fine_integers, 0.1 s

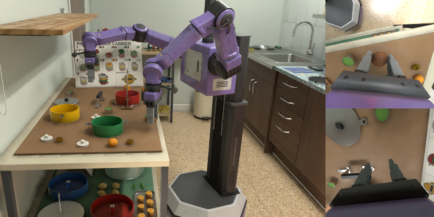R 630 -247 112, 0 0 -100, -26 -97 0, 50. L 461 317 64, 1 0 -100, 60 80 1, 45. Base. Camera 857 1475 536, -34 -88 -33, -94 35 2
62986,-24704,11182,31133,-4058,7,5014,46052,31662,6354,9871,29790,96,4526,0,0,0

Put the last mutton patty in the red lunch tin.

62996,-24669,11218,31134,-4061,24,5014,43667,24485,7952,14641,27748,16,4447,0,0,2
